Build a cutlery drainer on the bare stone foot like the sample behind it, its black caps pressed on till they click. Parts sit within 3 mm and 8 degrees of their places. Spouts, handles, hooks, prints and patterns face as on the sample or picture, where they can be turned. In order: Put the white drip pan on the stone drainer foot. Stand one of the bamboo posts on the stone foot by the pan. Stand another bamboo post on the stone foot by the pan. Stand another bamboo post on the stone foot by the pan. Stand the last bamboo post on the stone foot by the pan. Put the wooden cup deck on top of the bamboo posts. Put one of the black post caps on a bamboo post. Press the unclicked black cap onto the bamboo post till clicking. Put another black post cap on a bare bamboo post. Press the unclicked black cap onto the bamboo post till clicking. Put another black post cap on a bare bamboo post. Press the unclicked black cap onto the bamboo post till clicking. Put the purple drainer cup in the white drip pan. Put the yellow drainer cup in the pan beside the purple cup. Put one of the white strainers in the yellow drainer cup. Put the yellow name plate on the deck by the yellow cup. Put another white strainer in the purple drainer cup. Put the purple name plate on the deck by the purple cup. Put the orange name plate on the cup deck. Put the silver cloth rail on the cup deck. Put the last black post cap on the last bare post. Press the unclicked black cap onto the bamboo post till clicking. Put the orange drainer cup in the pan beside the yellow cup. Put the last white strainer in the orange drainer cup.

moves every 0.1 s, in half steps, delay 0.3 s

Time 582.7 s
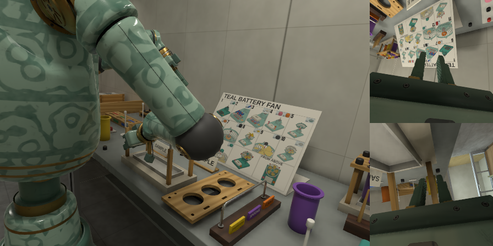C516 R454577452447559561426502433023e508530352 L499521484567574496505500600024e399506511

R549420466479500483540 L474504526
R565424460478500480540 L488506512
R577436452479500483517
R585452447482500486500
R591460445482500486500
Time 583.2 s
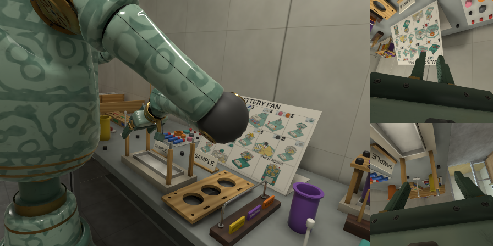C516 R465559443456573552426502433103e520516348 L490519494567574496505500600024e388503516

R591468443484498487500
R594472442484498487500
R597476439485500485500
R600480438483500484500
R600494438479500483500
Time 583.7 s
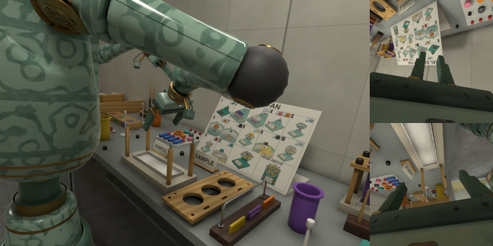C516 R491548426467586539426502433109e526498336 L490519494567574496505500600024e388503516

R599508440477500482500
R594532442476500479500
R585556447475500477500
R566582456475500477500
R548596468474500478500
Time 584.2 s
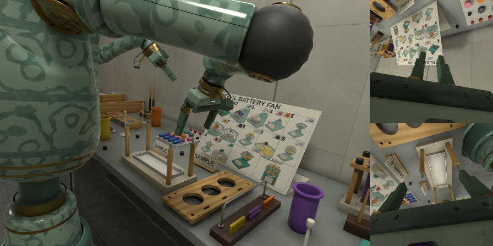C516 R514549412480595524426502433109e526490327 L490519494567574496505500600024e388503516

R528604479477500482500
R515598489483500484500
R507574494488500486500
R502548496493500491500
R499524497
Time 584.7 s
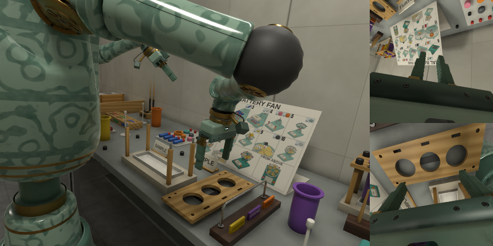C516 R525573405497600504426500433109e526498333 L490519494567574496505500600024e388503516

hold
hold
hold
R500512500
R500526500
R500544500
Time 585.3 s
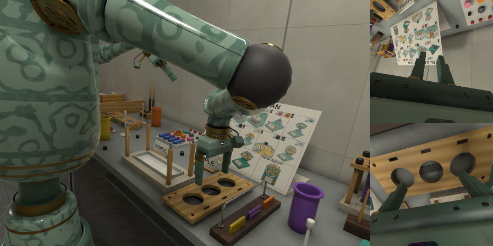C516 R526579404501600501426501433109e525501335 L490519494567574496505500600024e388503516

R500552500
R501546498
R500530500500500500500
R498514499
hold
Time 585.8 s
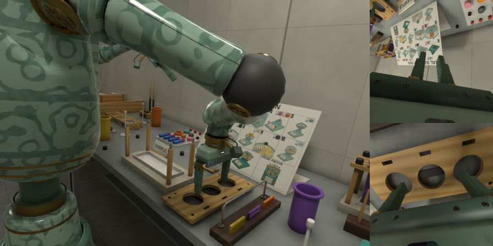C516 R526589404501600501426501433109e523506337 L490519494567574496505500600024e388503516

hold
R500500500500500500476
hold
hold
R500498500
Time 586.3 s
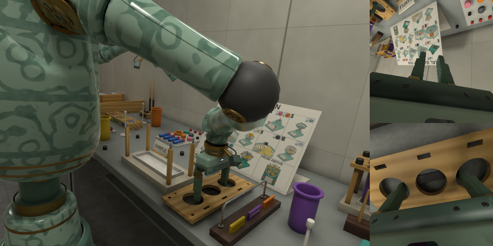C516 R526592404501600501426501433109e523507338 L490519494567574496505500600024e388503516

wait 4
R498496499
hold
hold
R500498500
hold
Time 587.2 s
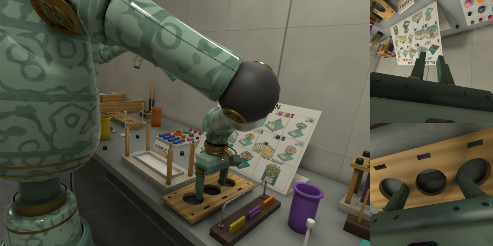C516 R526592404500600501426501433094e523507338 L490519494567574496505500600024e388503516

R500496500 L498500499500500500505
R500484500 L492500503500498504500
R500468500500502500500 L483504510500496511500
R500442500500510500500 L464520524498494521500
R498416499500520500500 L447542538497492527500
R498398499500528500500 L435564546499494528500
R497394501498530499500 L432578547500494526500
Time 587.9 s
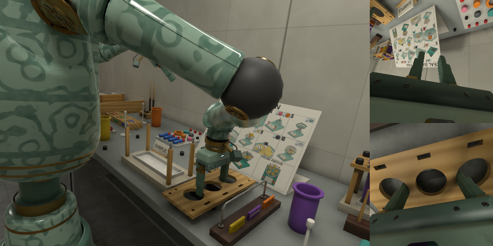C516 R526585404501600501424501435094e524504336 L486521497561579497503501600029e387501517

R497390501500532500500 L432584547499494523500
R497392501499532502500e513444495 L436586544499494519500
R494392504499534502500 L436588543500494522500
R487396510500536500500 L438588543499494523500
R478404517500536500500 L442590541498492525500
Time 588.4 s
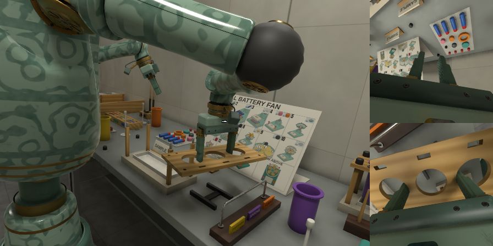C516 R526555404501600501408501461094e527491332 L467544510541591500496502600029e375503517

R469414522499536502500 L443594537500492526500
R460426529499536502500 L448598535499492528500
R452438536499538502500 L450600531498492530500
R445452544500536500500 L456596527499492528500
R438464550500536500500 L465590520500494526500
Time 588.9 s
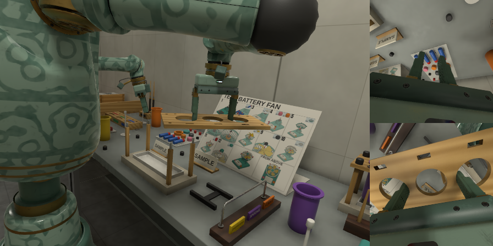C516 R518533410501600501400501494094e530479337 L452569521517598500489502599029e371507515

R427478554500536500500 L475570513501494522500
R421490558499536502500 L486544507501496513500
R420504562499536502500 L494520504501498507500
R422514561502536501500
R427528554502536501500 L500498500
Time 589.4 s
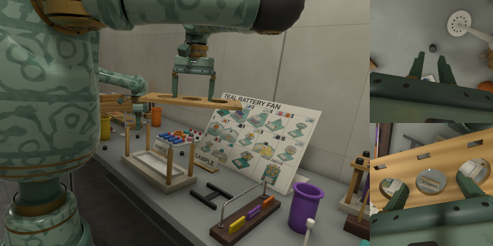C516 R502526423501600500403501524094e532471357 L445587525499600500484500599029e377513512

R437542547502536501500
R451556538502536501500
R462568529502536501500e485544546
R474576520502534501500e487556531
R483578510502532501500
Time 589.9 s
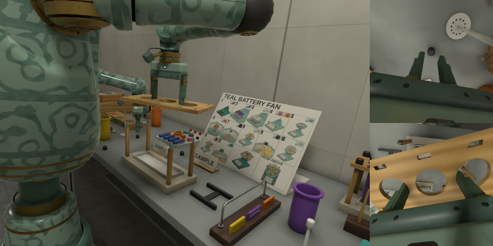C516 R485536436501600500416500555094e528472379 L445588525498600501484499599029e378513512

R492564503502524501500
R497542501500514500500
R500520500500506500500
hold
hold
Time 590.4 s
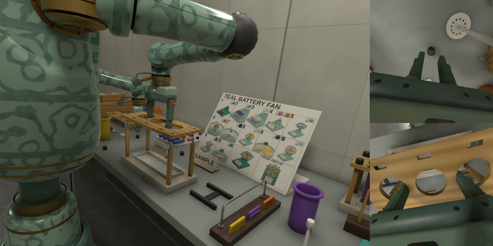C516 R481553440500600500433500574094e526484384 L445587525498600501484499599029e378513512

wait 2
R498498499
R498502499
R498506499502500494500
R498508499504500491500
R498506499503500493500
hold
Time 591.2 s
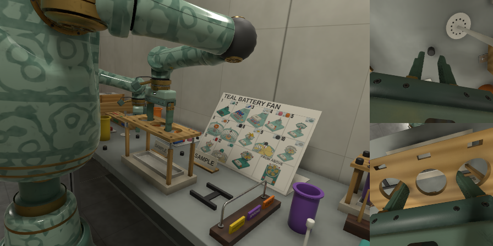C516 R481554440501600501433500574094e525485385 L445588525498600501484499599029e378513512

hold
hold
hold
R501498498501500498500
R503498497
R503498497500500500500
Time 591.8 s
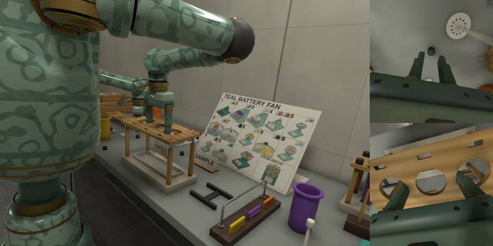C516 R481555440505600503433501574094e525485385 L445588525498600501484499599029e378513512

R501500498498500504500
R498504499497500507500
R498506499496500509500
R500504500
hold
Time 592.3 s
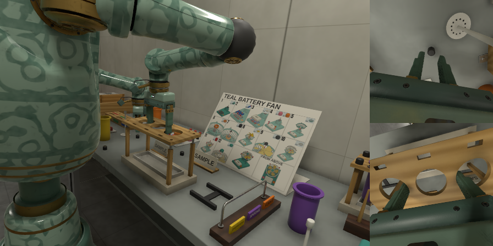C516 R481556439503600502433501574094e525485384 L445588525498600501484499599029e378513512

hold
R498502499
R498508499
R498512499
R498514499
R498512499
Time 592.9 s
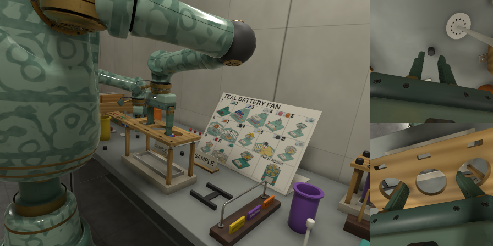C516 R481557439500600501433500574094e525487384 L445588525498600501484499599029e378513512

R498510499
hold
hold
R501502498500500500516 L498508499
R501500498 L498516499
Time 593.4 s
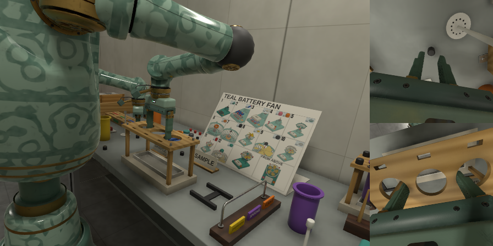C516 R481560440500600501433500574094e525489384 L445587525498600501484499599029e378513512

R501490498 L500528500
R498478499 L501534498
R498474499 L499532497
R498476499 L498522499
R500484500
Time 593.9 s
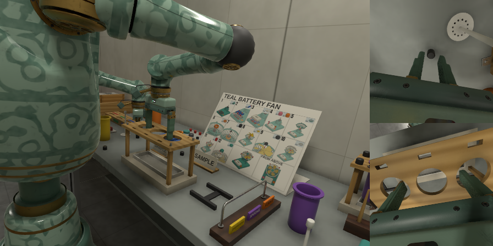C516 R481558439500600501433499574110e525488384 L445594525498600500484499599029e379516511

L500502500
hold
L498500499500500500471
hold
hold
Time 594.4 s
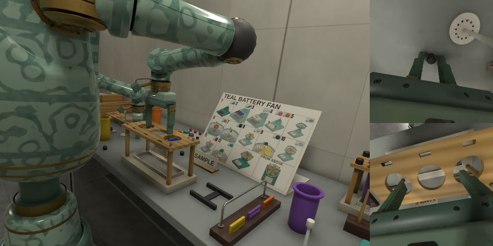C516 R481555439500600501433500574110e525485384 L445596525498600501484499599029e380517510

hold
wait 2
R500488500500496500460
R500476500503490499460 L501496498
R502464505505480498460 L501484498
R506456511507472499460 L502466494
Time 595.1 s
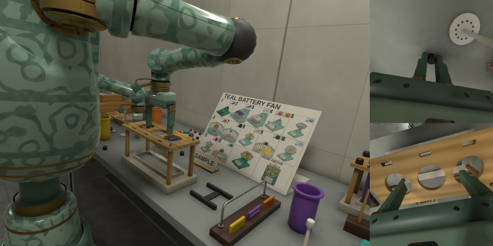C516 R481555439500600501432500573092e525485384 L445596525498600500484499599017e380517510

R513458521507468499500 L509444478
R517466531509466499500 L517426455498498499500
R522482542509464499500 L524420438498496499500
R527496550510464498500e496524505 L528418427
R533512560510464498500 L530424419499498502500
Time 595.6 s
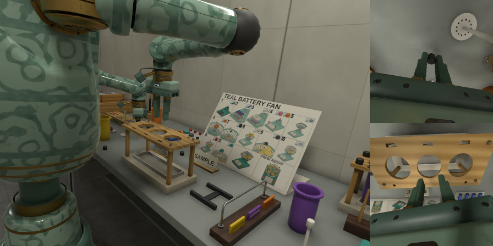C516 R483545444501600507416497554030e526480383 L447585520499600501483499599017e378513512

R540526569510464498500 L532428414
R542538574510464498500 L535432413
R540548575510464498500 L535434411499498502500
R536554569510464498500 L534436408
R532556559512466497500 L534442408498498499500
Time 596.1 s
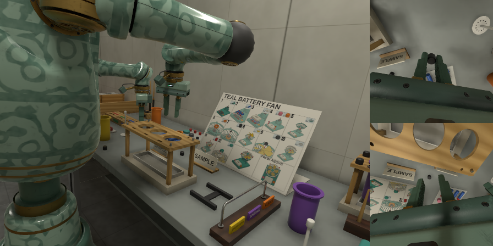C516 R494550462498599515402495520030e524489386 L456564497499600501481499598017e385507515

R527560550512466497500 L534454408498498499500
R523566542512464498500 L533466412e569486479
R519572536512464498500 L527486431499498502500e552498479
R514576528510464496500 L516502457
R507574520510466496500 L506506481
